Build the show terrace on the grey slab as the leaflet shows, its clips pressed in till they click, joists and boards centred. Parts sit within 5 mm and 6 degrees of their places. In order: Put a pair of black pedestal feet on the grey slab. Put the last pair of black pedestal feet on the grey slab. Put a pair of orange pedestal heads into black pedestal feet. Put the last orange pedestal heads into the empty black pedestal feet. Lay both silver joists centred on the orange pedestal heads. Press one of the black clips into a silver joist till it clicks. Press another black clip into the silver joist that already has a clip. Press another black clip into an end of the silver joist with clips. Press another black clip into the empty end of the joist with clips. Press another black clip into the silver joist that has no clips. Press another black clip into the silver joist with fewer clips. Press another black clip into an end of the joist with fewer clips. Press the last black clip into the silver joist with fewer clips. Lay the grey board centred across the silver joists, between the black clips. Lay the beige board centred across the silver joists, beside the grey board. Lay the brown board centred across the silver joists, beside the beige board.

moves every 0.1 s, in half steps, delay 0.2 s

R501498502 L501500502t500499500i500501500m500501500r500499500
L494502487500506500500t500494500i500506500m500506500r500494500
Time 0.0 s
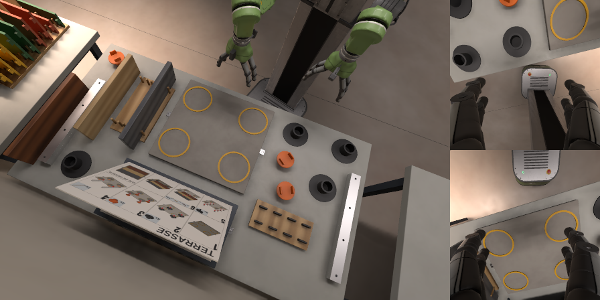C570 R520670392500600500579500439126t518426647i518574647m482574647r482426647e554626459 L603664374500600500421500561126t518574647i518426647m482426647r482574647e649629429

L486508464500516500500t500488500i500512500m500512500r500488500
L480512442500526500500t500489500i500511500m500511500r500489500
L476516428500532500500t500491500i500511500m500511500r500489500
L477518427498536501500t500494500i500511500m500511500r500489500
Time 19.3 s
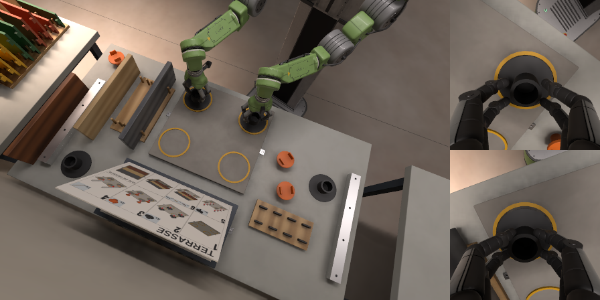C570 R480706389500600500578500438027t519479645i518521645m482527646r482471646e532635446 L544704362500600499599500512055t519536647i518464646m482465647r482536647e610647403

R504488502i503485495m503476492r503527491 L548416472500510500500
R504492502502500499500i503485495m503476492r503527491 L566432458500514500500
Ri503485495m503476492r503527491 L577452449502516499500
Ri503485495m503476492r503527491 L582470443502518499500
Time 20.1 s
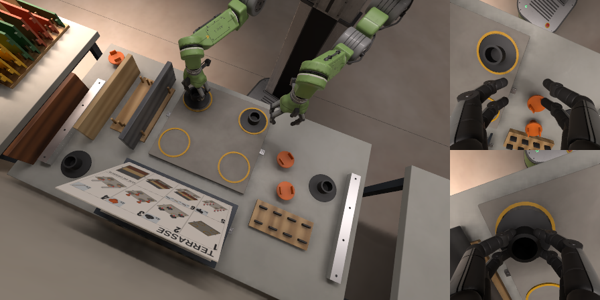C570 R479704389501600501578500438027t519479646i518521645m482527646r482471646e531634446 L571680343500600501600500490057t519537647i518463646m482463646r482537647e621639398

Ri503485495m503476492r503527491 L587498443499520498500
Ri503485495m503476492r503527491 L587500443500520500500
Ri503485495m503476492r503527491 L587500443500520500500
Ri504485495m503476492r503527491 L587498443499518498500
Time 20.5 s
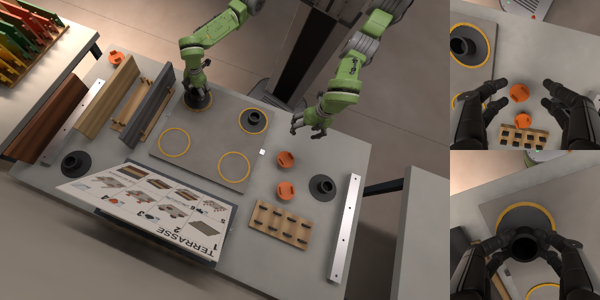C570 R479704389501600501578500438027t519479646i518521645m482527646r482471646e531634446 L587679332500600501597500478057t519537647i518463646m482463646r482537647e626640395

Ri504485495m503476492r503527491 L586498445499518498500
Ri504485495m503476492r503527490 L584498447499518498500
Ri504485495m504476492r503527490 L583500448499518498500
Ri504485495m504476492r503527490 L572500452497516499500
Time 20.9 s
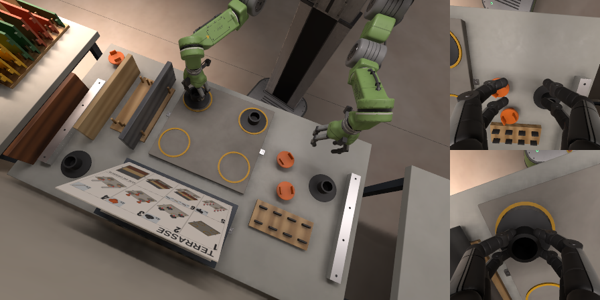C570 R479704389501600501578500438027t519479646i518521645m482527646r482471646e531634446 L608680318500600501593501462057t519537647i518463646m482463646r482537647e632640387

Ri504485495m504476492r504527491 L556498465497512499500
Ri504485495m504476492r504527490 L534496479499508498500
Ri504485495m504476492r504527490 L515496493
Ri504485495m504476492r504527490
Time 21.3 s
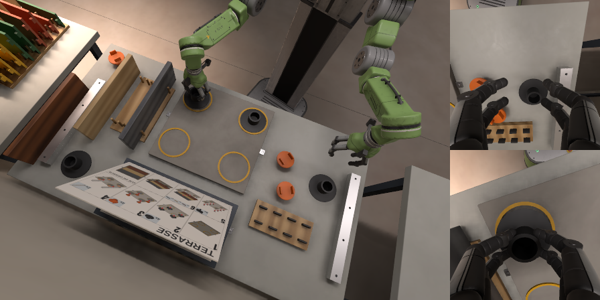C570 R479704389501600501578500438027t519479646i518521645m482527646r482471646e531634446 L620680310500600501589501454057t519537647i518463646m482463646r482537647e635640382

Ri504485495m504476492r504527490
Ri504485495m504476492r504527490
Ri504485495m504476492r504527490
Ri504485495m504476492r504527490
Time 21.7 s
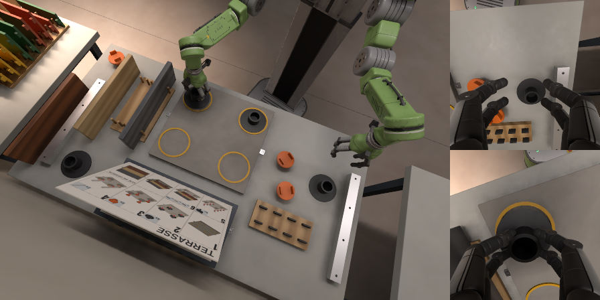C570 R479704389501600501578500438027t519479646i518521645m482527646r482471646e531634446 L621680309500600501588500453057t519537647i518463646m482463646r482537647e636640381

Ri504485495m504476492r504527490
R499498503i504485495m504476492r504527490 L500498504
Ri504485495m504476492r504527490
Ri504485495m504476492r504527490
Ri504485495m504476492r504527490
Ri504485495m504476492r504527490
R502508503498500501500i504485495m504476492r504527490
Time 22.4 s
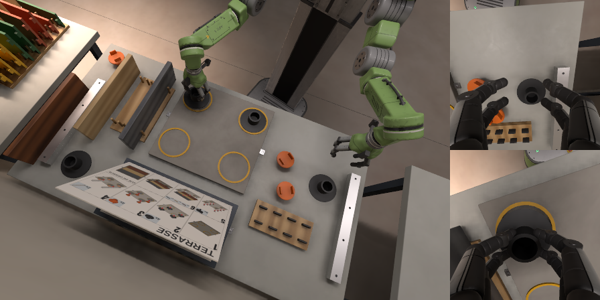C570 R479704389501600501578500438027t519479646i518521645m482527646r482471646e531634446 L621680309501600501588500453057t519537647i518463646m482463646r482537647e636640381

R503518505i504485495m504476492r504527490
R503522505498500501500i504485495m504476492r504527490
R501518502i504485495m504476492r504527490
R501510502i504484495m504476492r504527491
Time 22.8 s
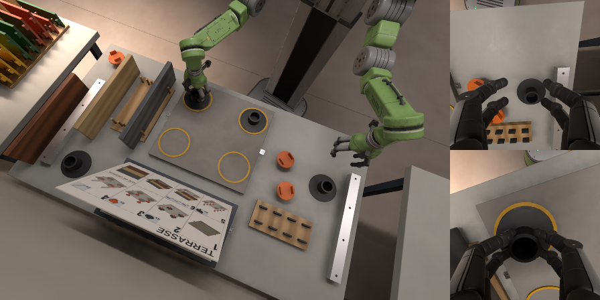C570 R480707390500600500578500438027t519479646i518522646m482527646r482472646e532635447 L621680309501600501588500453057t519537647i518463646m482463646r482537647e636640381

Ri504484495m504476492r504527491
Ri504484495m504476492r504527491
Ri504484495m504476492r504527491
Ri504484495m504476492r504527491
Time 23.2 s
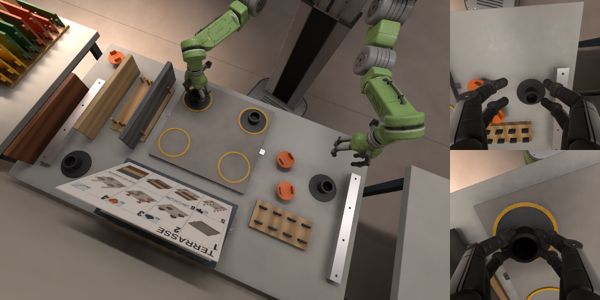C570 R480707390499600499578500438027t519479646i518522646m482527646r482472645e532636447 L621680310500600501588500453057t519537647i518463646m482463646r482537647e636640381

R498494501i504484495m504476492r504527491
R498480501i504484495m504476492r504527491
R497478499501500497500t498509497i504485494m504476492r504527490
R501486502i504485494m504476492r504527490
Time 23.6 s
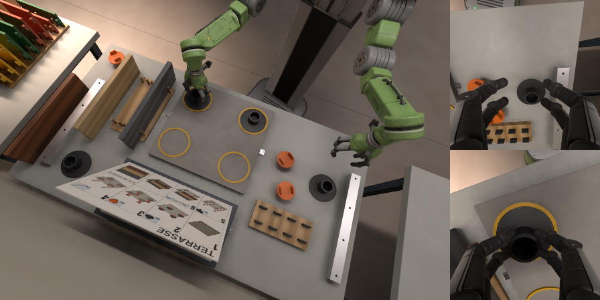C570 R479706390500600500578500438027t519479646i518521646m482527646r482471646e532636447 L621680309501600501588500453057t519537647i518463646m482463646r482537647e636640381

R502492503i504485494m504476492r504527490
Ri504485495m504476492r504527491
Ri505485495m504476492r504527491
Ri505485495m504476492r504527490
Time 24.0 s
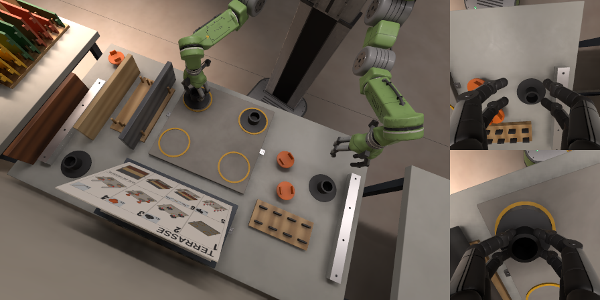C570 R479704389501600500578499438027t519479646i518521646m482527646r482471646e531634446 L621680309501600501588500453057t519537647i518463646m482463646r482537647e636640381

Ri505485495m504476492r504527490
Ri505485495m504476492r504527490
Ri505485494m504476492r504527490
Ri505485494m504476492r504527490
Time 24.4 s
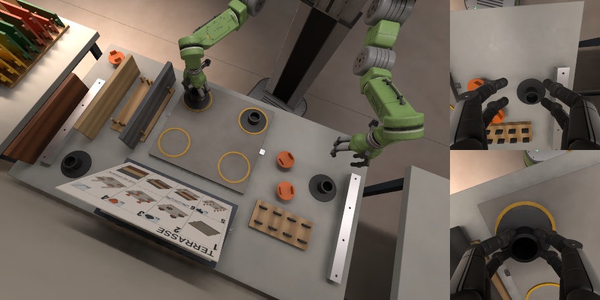C570 R479704389501600500578499438027t519479646i518521646m482527646r482471646e531634446 L621680309501600501588500453057t519537647i518463646m482463646r482537647e636640381

R502498503i505485495m505476492r504527490
R501508502i505485495m505476492r504527490
R502520499501500502500i505485495m505476492r504527490
R502524499i505485495m505476492r504527490
R500520500i505485495m505476492r505527490
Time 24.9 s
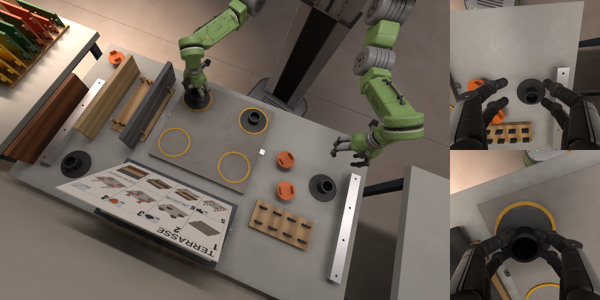C570 R479706389501600500578500438027t519479646i518521646m482527646r482471646e531635446 L621680309501600501588500453057t519537647i518463646m482463646r482537647e636640381

R498516501i505485495m505476492r505527491
R498516501i505485495m505476492r505527491
Ri505485495m505476493r505527491
Rt500511495i500482493m500477493r500525493
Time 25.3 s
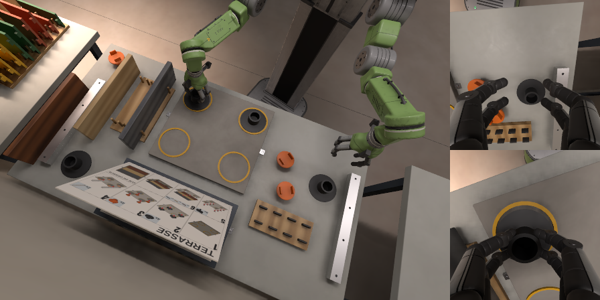C570 R479707389500600500578500438027t519479646i518521645m482527645r482471645e531635445 L622679310500600501588500453057t519537647i518463646m482463646r482537647e636640381

R498514501
R497502499 L497498499
R496490498
R497488499
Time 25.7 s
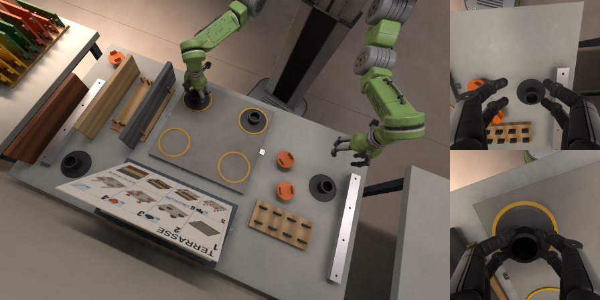C570 R479707389500600500578500438026t520479645i518521645m482527645r482471645e531635445 L621680310500600501588500453057t519537647i518463646m482463646r482537647e636640381

R498490501
hold
hold
hold
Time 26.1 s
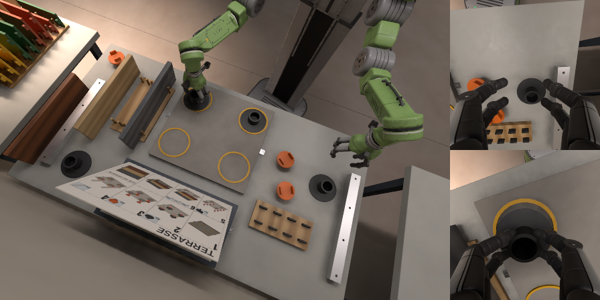C570 R478706388500600501578500438026t520479645i518521645m482527645r482471646e531634445 L621680309501600501588500453057t519537647i518463646m482463646r482537647e636640381

hold
hold
hold
hold
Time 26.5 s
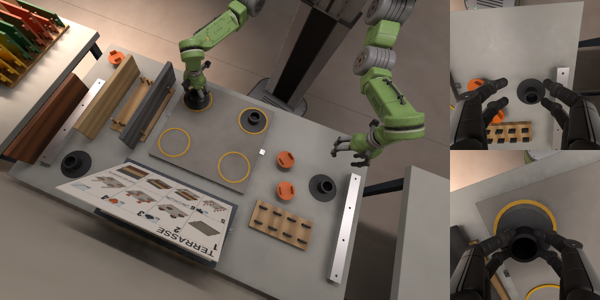C570 R479706389500600501578500438026t520479645i518521645m482527645r482471646e531634445 L621679309500600501588500453057t519537647i518463646m482463646r482537647e636640381

R503502505492500503500
R504506507487500506500
R505514508490500506500
R503516505493500504500
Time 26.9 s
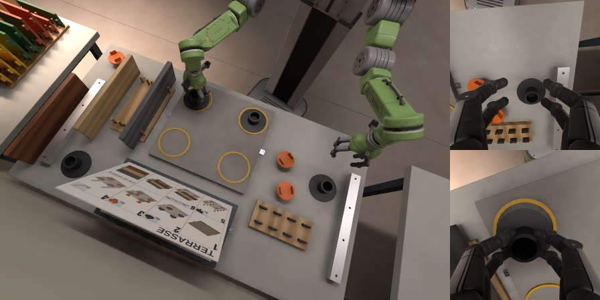C570 R479706389499600497578499438026t520479645i518521645m482527645r482471646e533637448 L621680309501600501588500453057t519537647i518463646m482463646r482537647e636640381

R503516505
hold
hold
hold
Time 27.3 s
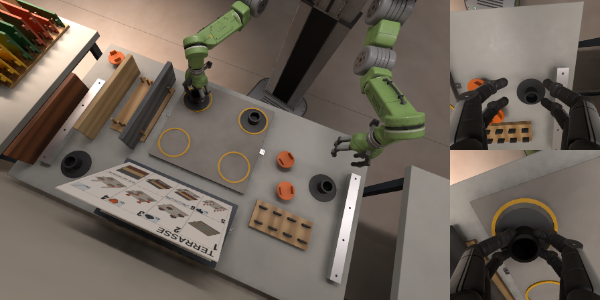C570 R479707389495600493578499438026t520479644i518521645m482527646r482471646e534639450 L621679309500600501588500453057t519537647i518463646m482463646r482537647e636640381

R503502505
R504490507
R503488505
R502488503
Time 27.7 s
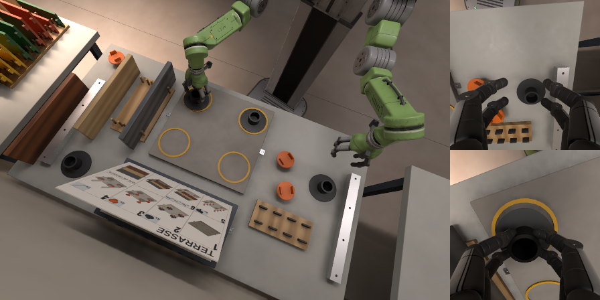C570 R479707389496600493578499438026t520479644i518521645m482527646r482471646e534639450 L621680309501600501588500453057t519537647i518463646m482463646r482537647e636640381

hold
hold
Rt499510498i500483495r500526492
hold
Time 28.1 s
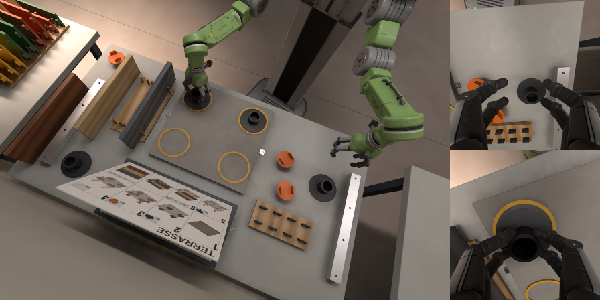C570 R480706389496600493578499438026t520479644i518521645m482527646r482471646e535639450 L621680309501600501588500453057t519537647i518463646m482463646r482537647e636640381

hold
hold
hold
R502498503505500497500
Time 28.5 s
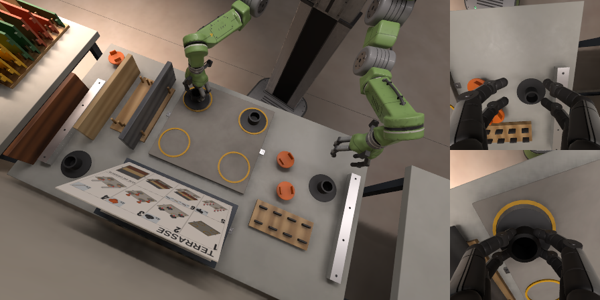C570 R480706389496600493578499438026t520479645i518521646m482527646r482471646e534638450 L621680309501600501588500453057t519537647i518463646m482463646r482537647e636640381

R502498503510498494500
R502502503510498494500
R502506503508500497500
R502510503
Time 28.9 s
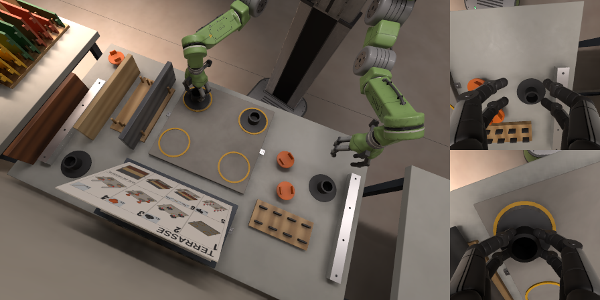C570 R480706389499600498579499438026t520479646i518521646m482527646r482471646e532636447 L621680309501600501588500453057t519537647i518463646m482463646r482537647e636640381

R502510503
R501506502
hold
hold
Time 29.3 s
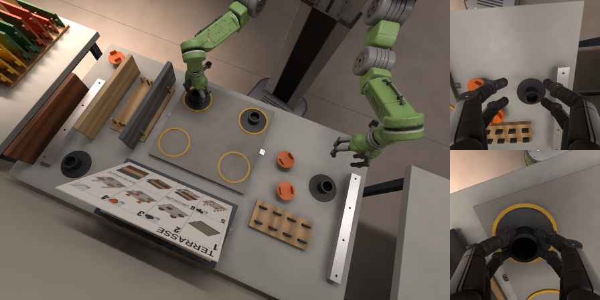C570 R480708390500600500579500438026t520479646i518521646m482527646r482471646e532636446 L621680309501600501588500453057t519537647i518463646m482463646r482537647e636640381

hold
Rt499505498i500491497m500488497r500514497
Rt499500500i500499500m500499500r500501500
R502502503t500499500i500501500m500501500r500499500
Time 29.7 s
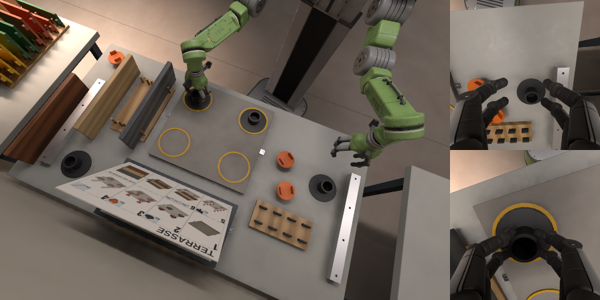C570 R480708390500600500579500438026t520479646i518521646m482527646r482471646e532636446 L621680309500600501588500453057t519537647i518463646m482463646r482537647e636640381

Rt500499500i500501500m500501500r500499500
Rt500498500i500502500m500502500r500499500
R501496502t500497500i500503500m500502500r500498500
R501472502t499488500i500512500m500509500r500492500
R500444504t499484501i500513501m500510501r500489500
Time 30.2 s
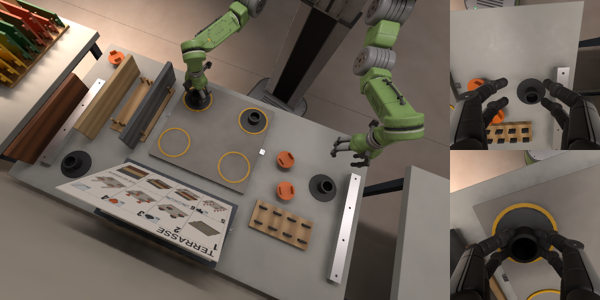C570 R480708390500600500579500438033t520476646i518524646m482530646r482468646e532636446 L621680309501600501588500453057t519537647i518463646m482463646r482537647e636640381

R504418507t499490501m500507501r500493500
R510404512m500501500r500499500
R522404527t499501500r500503500
R537414543r500504500e526476531 Le498502497
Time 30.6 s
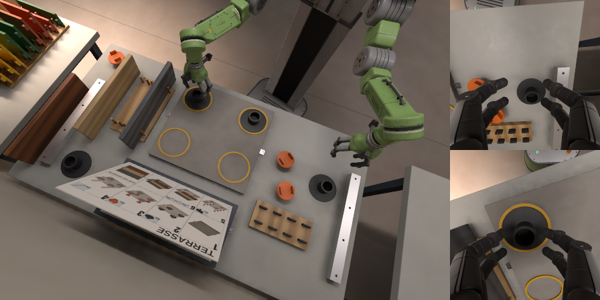C570 R481692391499600500579500438058t519462647i518536647m482538647r482459647e533633448 L621680309501600501588500453057t519537647i518463646m482463646r482537647e636640381

R552440559
R564466571
R570488577
R566496574
